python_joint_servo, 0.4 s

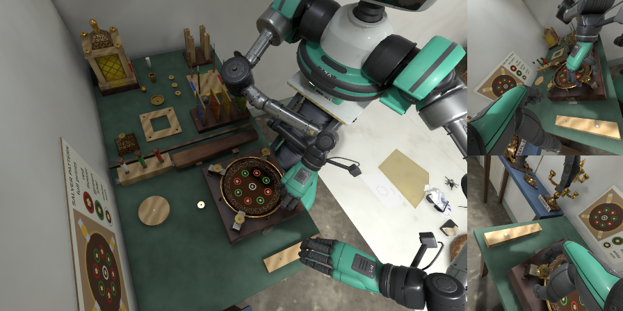R joints 73 0 -89 97 30 -92 86, 399 168 100, -1 0 -100, 99 14 -1, 52, tips 15 13 124, 24 80 126, 6 80 125, -10 40 65, -22 39 58. L joints 69 68 -58 80 123 -77 -70, 514 321 208, 5 -17 -98, -24 95 -18, 92, tips 15 7 124, 21 -100 126, 4 -101 125, -12 -101 122, -27 -100 105. Torso joints 262. Base. Camera 755 188 805, -40 -31 -86, -71 70 8
right.servo_j([1.266, -0.007, -1.550, 1.689, 0.532, -1.609, 1.501])
right.gripper.move(0.052)
right.move_thumb(0.015, 0.013, 0.124)
right.move_index(0.024, 0.080, 0.126)
right.move_middle(0.006, 0.080, 0.125)
right.move_ring(-0.010, 0.040, 0.065)
right.move_little(-0.022, 0.039, 0.058)
left.servo_j([1.212, 1.183, -1.010, 1.402, 2.144, -1.339, -1.219])
left.gripper.move(0.092)
left.move_thumb(0.015, 0.007, 0.124)
left.move_index(0.021, -0.100, 0.126)
left.move_middle(0.004, -0.101, 0.125)
left.move_ring(-0.012, -0.101, 0.122)
left.move_little(-0.027, -0.100, 0.105)
torso.move(0.262)
base.move(0.000, 0.000, 0.000)

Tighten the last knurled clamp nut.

right.servo_j([1.298, 0.090, -1.514, 1.818, 0.585, -1.570, 1.381])
right.move_index(0.024, 0.081, 0.125)
right.move_middle(0.006, 0.081, 0.125)
right.move_ring(-0.010, 0.040, 0.066)
right.move_little(-0.022, 0.039, 0.059)
left.servo_j([1.213, 1.183, -1.010, 1.405, 2.142, -1.338, -1.216])
left.move_thumb(0.015, 0.006, 0.124)
left.move_ring(-0.012, -0.101, 0.121)
